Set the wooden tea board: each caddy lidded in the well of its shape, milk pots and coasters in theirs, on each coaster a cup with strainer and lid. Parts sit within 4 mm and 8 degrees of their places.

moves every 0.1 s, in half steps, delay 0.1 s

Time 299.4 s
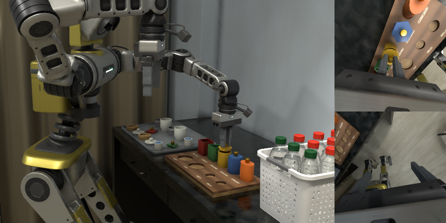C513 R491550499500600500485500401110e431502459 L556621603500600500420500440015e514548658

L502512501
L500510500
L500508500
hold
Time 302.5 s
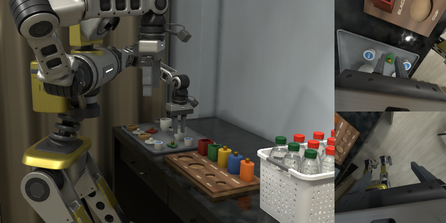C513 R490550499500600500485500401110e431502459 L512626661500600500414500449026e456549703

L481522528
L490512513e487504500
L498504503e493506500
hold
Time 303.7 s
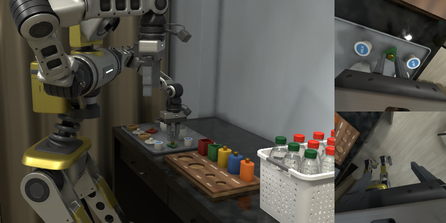C513 R491550499500600500485500401110e431503459 L508638666500600500413500451026e456550703

L500512500
L500506500
hold
hold
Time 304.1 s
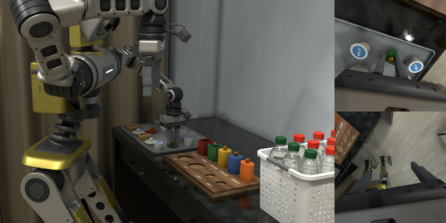C513 R491550499500600500485500401110e431503459 L508640666500600500413500451026e457550703

hold
L501500498500500500485
hold
L500500500
hold
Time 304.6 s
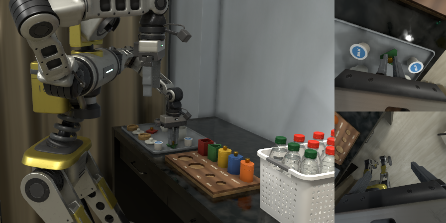C513 R491550499500600500485500401110e431503459 L508640666500600500413500451015e457550703

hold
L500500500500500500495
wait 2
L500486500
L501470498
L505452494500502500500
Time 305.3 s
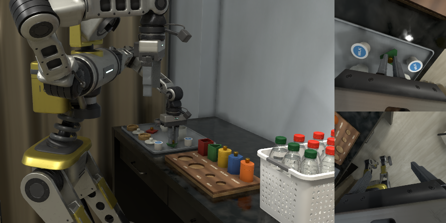C513 R491550499500600500485500401110e431503459 L508637666500600500413500450015e455549703

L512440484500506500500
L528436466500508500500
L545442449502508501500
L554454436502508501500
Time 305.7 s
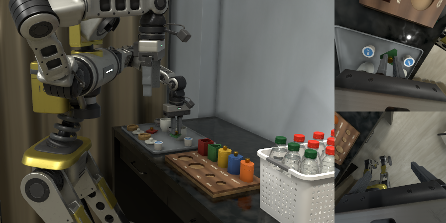C513 R490550499500600500485500401110e431503459 L514624659500600500411500455016e460549702

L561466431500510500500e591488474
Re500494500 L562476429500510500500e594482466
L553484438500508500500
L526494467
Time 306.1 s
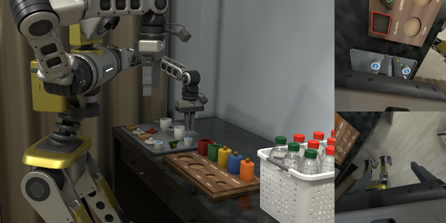C513 R491550499500600500485500401110e431502459 L527618644500600501408500461010e479546695

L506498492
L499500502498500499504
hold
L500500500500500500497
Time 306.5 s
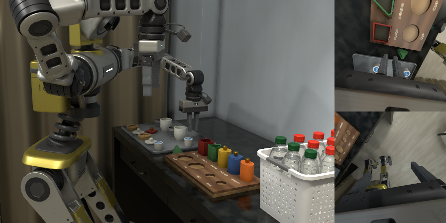C513 R491550499500600500485500401110e431502459 L528618643500600500408500462014e480546695

L500500500500500500512
hold
hold
hold
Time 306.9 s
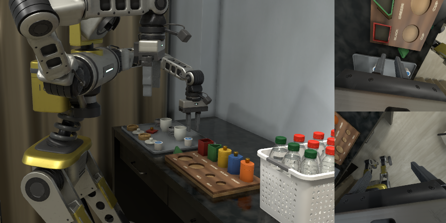C513 R491550499500600500485500401110e431502459 L528618643500600500408500462026e480546695

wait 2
L497502500498494503491
L493504502494486505500
L490508503490476507500
L488510503488470509500
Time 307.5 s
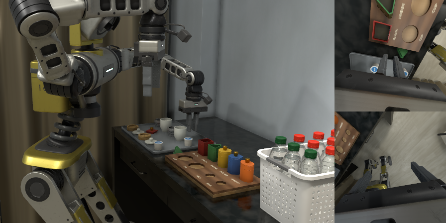C513 R491550499500600500485500401110e431502459 L526619643497600495412495453017e479547696

L486510502487468510500
L486510502487468510500
L486510505485468509500
L486508505485468509500
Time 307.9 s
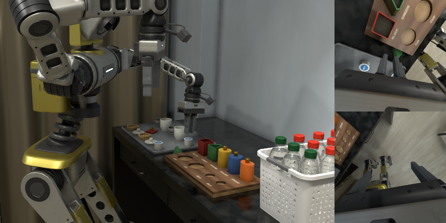C513 R491550499500600500485500401110e431502459 L523621644492598484427483434017e474548698

L486508502487468510500
L486510502487468510500
L488510503485468509500
L488510503484468511500
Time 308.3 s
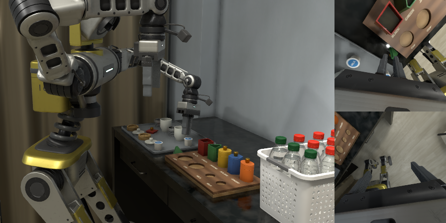C513 R491550499500600500485500401110e431502459 L520623645490595472446471421017e469549700

L488510503486470512500
L488508503487470510500
L488508503487468510500
L489508504485468509500
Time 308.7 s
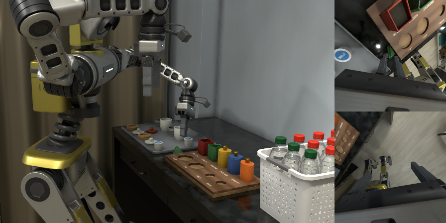C513 R491550499500600500485500401110e431502459 L518625645491591459469459414017e464549701

L489510504485468509500
L489510504487468510500
L489508501487468510500
L489508501487468510500
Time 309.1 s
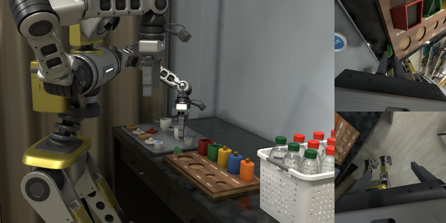C513 R491550499500600500485500401110e431502459 L515627646497585447497447415017e459549702

L489508504485470509500
L491508505485470509500
L492508504488472509500
L493508502491476508500
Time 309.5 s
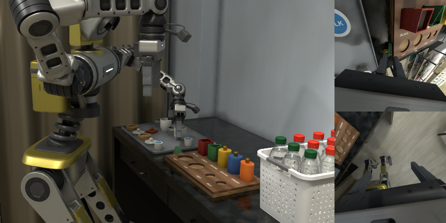C513 R491550499500600500485500401110e431502459 L513629647503580440516440421017e454548703

L494504501492482507500
L496502502495490504500
L499502502497496500500
hold
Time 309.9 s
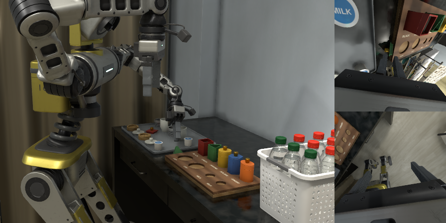C513 R491550499500600500485500401110e431502459 L512629647506577437525438426017e452548703

hold
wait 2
L500504493504498505500
L503512487507498508500
L503520480507498508500
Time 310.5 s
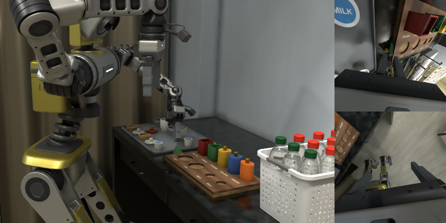C513 R490550499500600500485500401110e431502459 L513631646504579439527440425017e454548703

L504526475
L503528477503500502500
L501524483
L500518487
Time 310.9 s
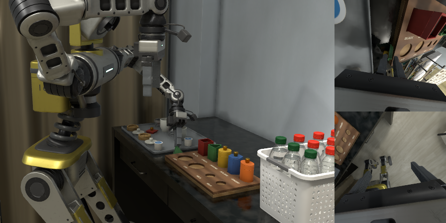C513 R491550499500600500485500401110e431502459 L513636641502581441529443423017e461550702

L502512491
hold
hold
L500500500500500500490
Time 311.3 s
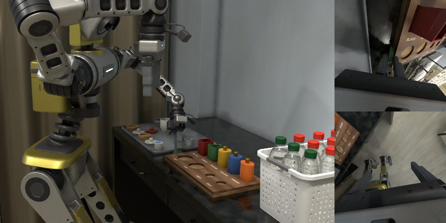C513 R491550499500600500485500401110e431502459 L513638640502581441529443423017e462550702

hold
hold
hold
L500500500500500500497
L500500500500500500497
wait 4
L500476500
